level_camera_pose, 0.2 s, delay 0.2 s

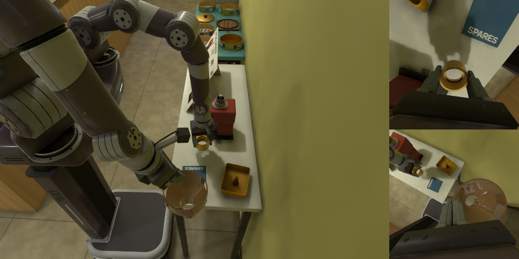R -57 511 323, 36 90 25, 55 1 -83, 6. L 13 808 676, -1 100 1, -99 0 -16, 59. Base. Camera 862, -2 73 68, 100 3 0
R486628331536590525555501417006 L503702419499600501401500484059 B500500500

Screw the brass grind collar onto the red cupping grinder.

R486628331537590525555501417000 L505682421499600500401499513049
